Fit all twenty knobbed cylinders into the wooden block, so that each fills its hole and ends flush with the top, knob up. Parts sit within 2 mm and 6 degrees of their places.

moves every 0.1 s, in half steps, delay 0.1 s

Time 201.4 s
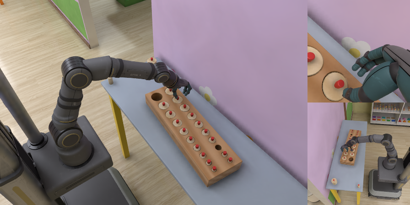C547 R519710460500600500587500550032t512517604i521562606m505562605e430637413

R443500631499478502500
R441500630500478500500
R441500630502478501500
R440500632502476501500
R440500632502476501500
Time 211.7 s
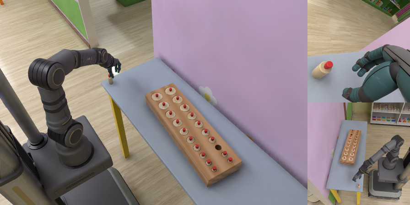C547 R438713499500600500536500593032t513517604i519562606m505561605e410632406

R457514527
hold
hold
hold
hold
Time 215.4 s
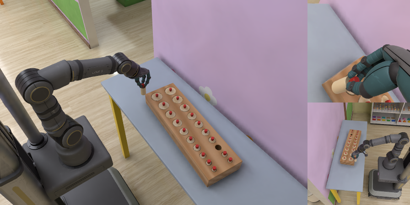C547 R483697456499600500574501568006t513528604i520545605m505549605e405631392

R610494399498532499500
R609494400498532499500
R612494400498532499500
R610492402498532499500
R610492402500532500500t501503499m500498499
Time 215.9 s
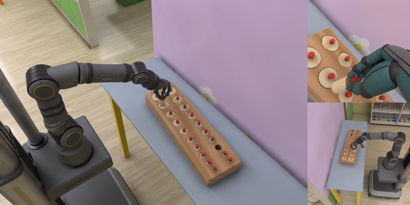C547 R504696437499600500586501551006t513528604i520545605m505549605e412631397

R609494400500532500500
R610494399501530498500
R610494399500530497500
R609494400500530497500
R609494400498532499500
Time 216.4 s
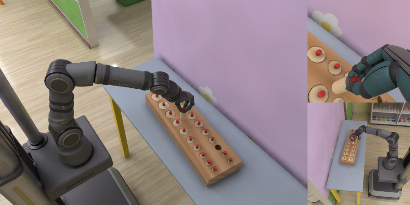C547 R525695417499600500595501532006t513528604i520545605m505548605e427634404

R609496400498532499500
R608500402498532499500
R604512406498530499500
R595526415501526498500
R571542434501520498500
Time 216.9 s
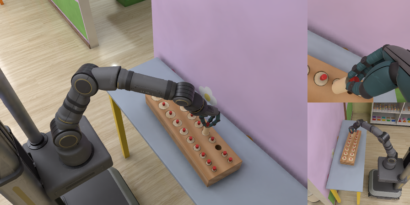C547 R546695397499600499599501511006t513528604i520545605m505548605e446644406

R546550455501514498500
R523540478
R510524490
hold
hold
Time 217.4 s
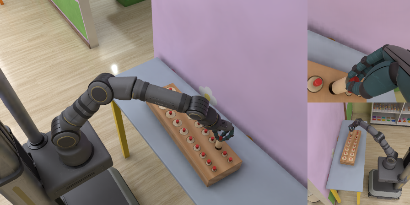C547 R554702390500600500600500503006t513528604i520545605m505548605e452649405

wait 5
R499500502
hold
hold
hold
R500502503497500497500
R502506504495500496500
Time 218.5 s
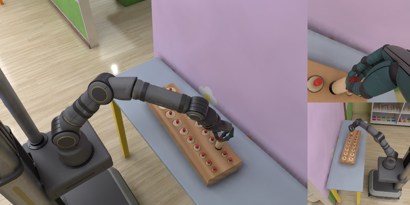C547 R554702390500600500600500503006t513528604i520545605m505548605e452649405

R502512504
R502518501
R500526500
R500532500
R500536500
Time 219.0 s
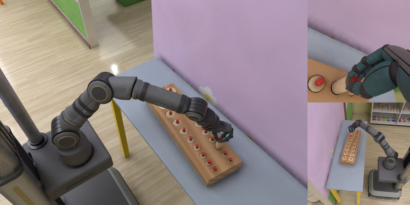C547 R554706391501600498600499503006t513528604i520545605m505548605e452649406

R500540500
R500540500
R500538500
R500530500
R500520500
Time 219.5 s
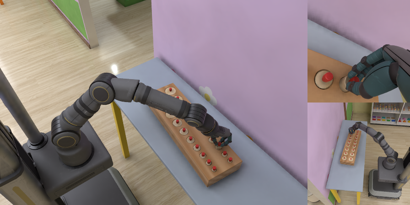C547 R554713391501600498600499503006t513528604i520545605m505548605e453650405

R500512500
hold
hold
hold
hold
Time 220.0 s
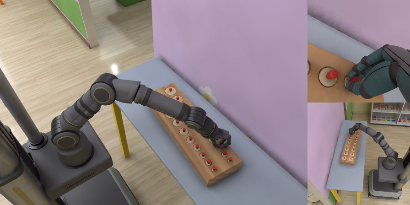C547 R554715391501600498600499503006t513528604i520545605m505548605e453650405

R500500500t500502500i500499500
R500502500t499500500i500499500m500499500
Rt500499500i500501500m500501500
Rt500498500i500502500m500502500
Rt500498500i500503500m500503500
R500498500t500497500i500504500m500503500
R500484500t500490500i500512500m500508500
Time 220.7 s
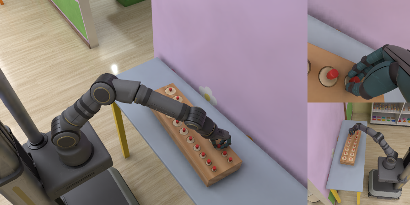C547 R554716391501600498600499503010t513526604i520547606m505551605e453650405

R496468502t500485500i500513500m500510500
R473452501t500491500i500511500e470474509
R443442503502500501500t500498500
R411436502t500502500
R388432505
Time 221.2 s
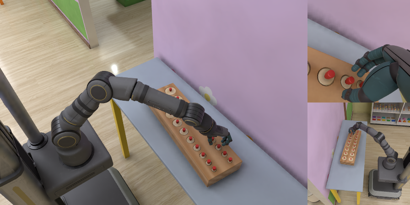C547 R549708391501600498600499503033t513515605i521561606m505561605e446644406

R375432505502500501500
R367432506
R365436504502500504500
R368442504
R387458504502500504500
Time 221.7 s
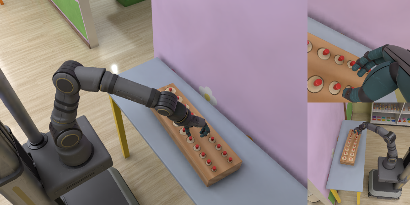C547 R525695392501600499600499503032t513517605i521562606m505561605e419632399

R411474502
R445486502
hold
hold
hold
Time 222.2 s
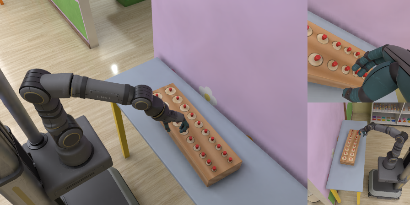C547 R510691393500600500600500503032t513517605i521562606m505561605e407631390

hold
hold
hold
R500500500
hold
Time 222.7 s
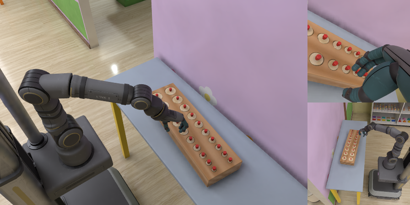C547 R510690393500600500600500503032t513517605i521562606m505561605e407631390

hold
R502500501
hold
hold
hold
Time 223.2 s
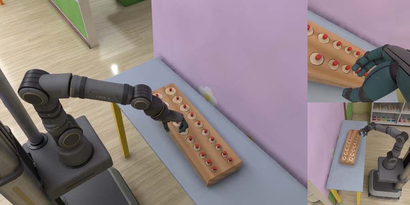C547 R510690393500600500600500503032t513517605i521562606m505561605e407631390

done
